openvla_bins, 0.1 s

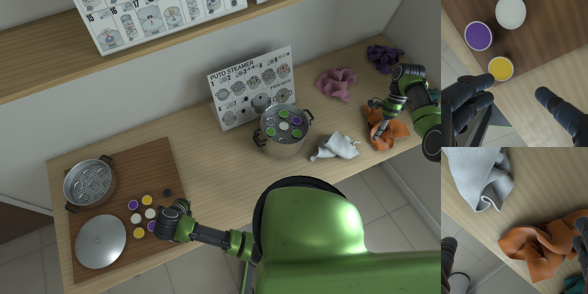R 656 -109 1074, 5 37 93, 21 -91 35, 126, tips 0 -75 146, 12 74 147, -12 74 147. L -139 286 1001, 3 50 86, 24 -84 48, 45, tips 0 32 146, 12 -30 146, -12 -31 147. Base. Camera 1131, -5 -43 -90

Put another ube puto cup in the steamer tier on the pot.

128 128 128 128 128 128 255 128 128 128 128 128 128 128 128 128 118 138 131 128 127 125 92 128 128 128 128 128 128 128 128 128 128 128 128
